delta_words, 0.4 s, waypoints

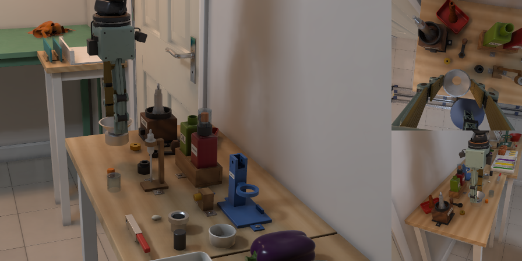R -196 514 1454, 1 100 0, 35 0 -94, 86. Camera 629, 0 35 94, 100 -1 0

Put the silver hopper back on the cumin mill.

R right 56 up 103 away 88 tipaway 0 close 5
